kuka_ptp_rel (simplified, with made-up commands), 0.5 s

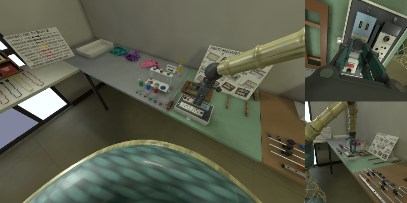R joints 136 23 30 119 -58 -44 -18, 637 -133 71, 0 0 -100, -97 24 0, 26. Torso joints 579. Base. Camera 123 24 602, 60 20 -77, 31 -95 0

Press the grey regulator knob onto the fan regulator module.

PTP_REL {A1 -0.61, A2 -0.42, A3 -0.32, A4 -0.11, A5 -0.36, A6 0.74, A7 0.28}
GRIP(0.0)
